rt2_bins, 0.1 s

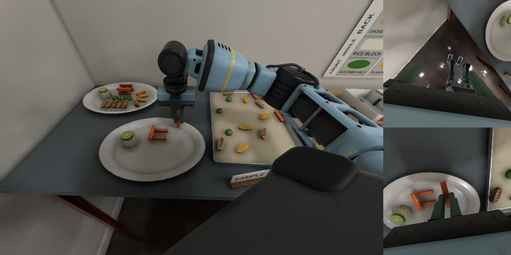R 539 -209 75, 0 0 -100, -55 -83 0, 13. L 374 255 310, -1 0 -100, 0 -100 0, 110. Base. Head -32 45. Camera 186 -43 425, 60 -37 -71, -53 -85 0

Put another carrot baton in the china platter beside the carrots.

0 131 143 125 128 128 126 231 128 128 128 128 128 128 0 128 128 128 128 128
